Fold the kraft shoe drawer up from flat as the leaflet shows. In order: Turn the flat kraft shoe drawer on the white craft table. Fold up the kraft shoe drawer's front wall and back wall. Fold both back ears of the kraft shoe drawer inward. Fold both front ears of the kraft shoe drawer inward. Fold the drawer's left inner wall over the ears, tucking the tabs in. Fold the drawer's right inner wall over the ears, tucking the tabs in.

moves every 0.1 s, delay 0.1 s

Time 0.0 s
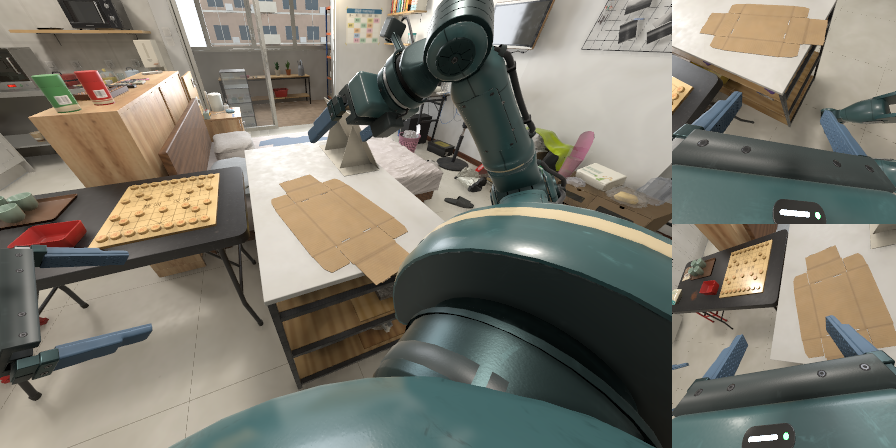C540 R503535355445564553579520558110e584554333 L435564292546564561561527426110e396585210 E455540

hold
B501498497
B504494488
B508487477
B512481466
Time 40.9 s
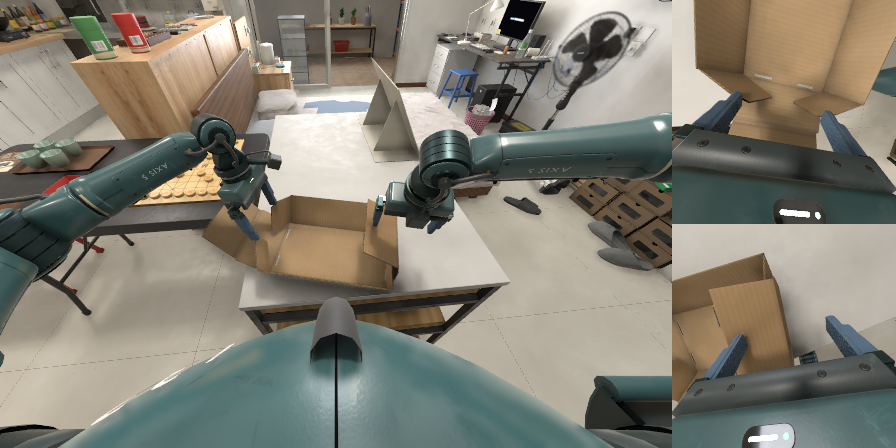C548 R538593335501595531599504485110e608525294 L457600345520598497484500401110e396559292 E500548

L501507500
L502508499499500500474
L503508499
L504508499499500500477
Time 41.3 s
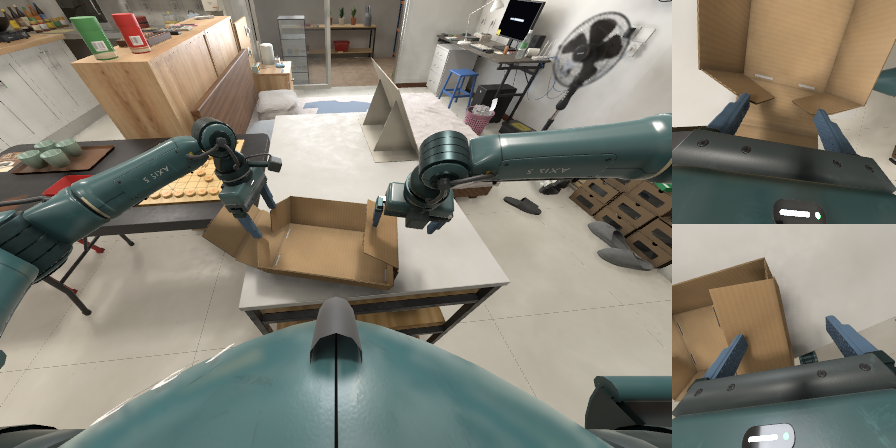C548 R538593335501595531599504485110e608525295 L457602345521598497485501401086e396559292 E500548

L505509499
L506509498499500500479
R501501500 L507510498
L507510499499500500480
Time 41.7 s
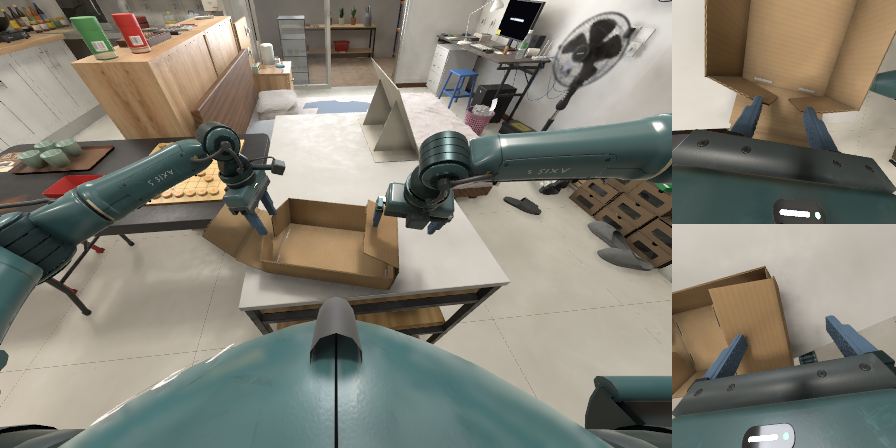C548 R538594335501595531599504485110e608525294 L459603345521598498485501401052e396560292 E500548

L506511499
R499502500 L505510499499500501485
R494510501 L505510499
R490519502 L504508499
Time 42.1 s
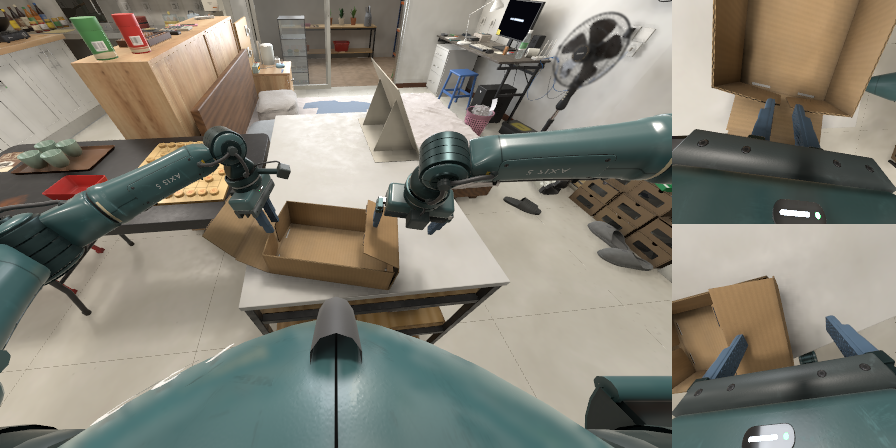C548 R538594335501595531599504485110e608525295 L461605344520598497485500401025e398561293 E500548

R491521502499500498500 L503508500
R492519502499500496485
R492514502e486501510
R492510502500500499471
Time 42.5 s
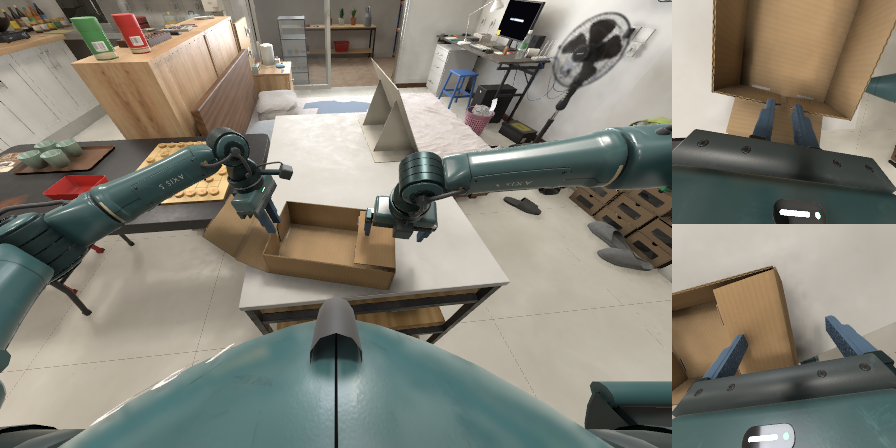C548 R535601335504595531599501485109e602529299 L462606344520598497485500401025e398561294 E500548

R492507502
R493507502500500500474
R493507502
R494507502499500499483
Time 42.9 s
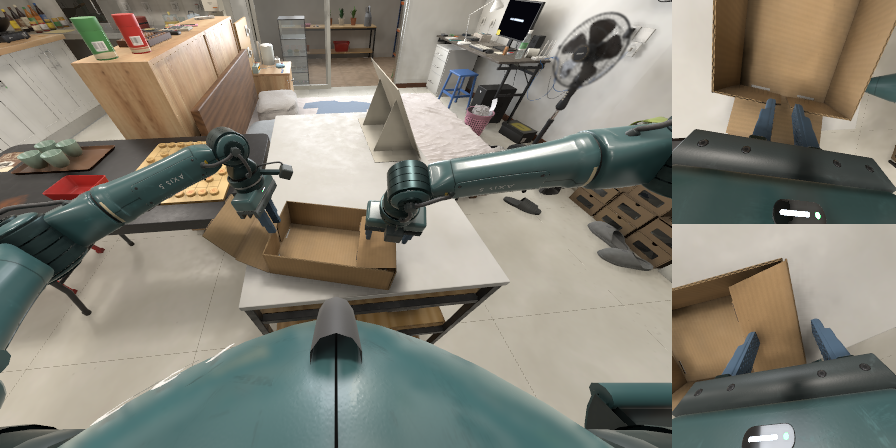C548 R531605336504595531599501484069e598530302 L462606344520598497485500401025e398561294 E500548

R497509501
R500512501500500500492
R502513501
R502513500500499501489
